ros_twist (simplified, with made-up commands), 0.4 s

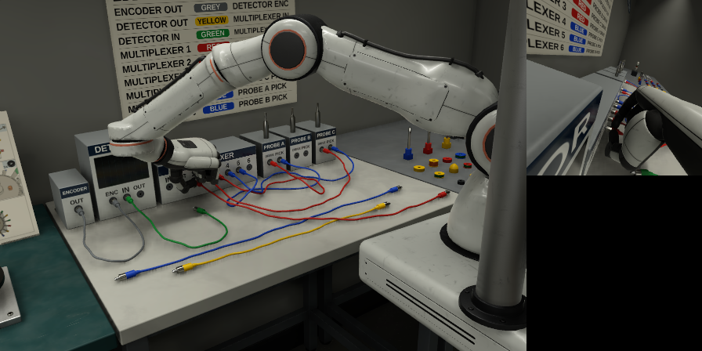R 736 257 40, 38 -23 -89, 6 -96 27, 0, tips 24 51 154, 26 77 157, 10 64 90, -14 61 80, -31 59 72. Base. Camera -387 652 482, 83 -43 -34, -47 -88 -4

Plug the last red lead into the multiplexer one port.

twist: {linear: {x: 0.017, y: 0.003, z: 0.002}, angular: {x: 0.00, y: 0.00, z: 0.00}}
gripper: {position: 0.000}
thumb: {thumb_x: 0.001, thumb_y: 0.003, thumb_z: -0.003}
index: {index_x: 0.001, index_y: -0.003, index_z: -0.003}
middle: {middle_x: 0.000, middle_y: 0.000, middle_z: -0.003}
ring: {ring_x: 0.000, ring_y: 0.000, ring_z: 0.000}
little: {little_x: 0.000, little_y: 0.000, little_z: 0.000}
cmd_vel: {linear: {x: 0.000, y: 0.000}, angular: {z: 0.000}}
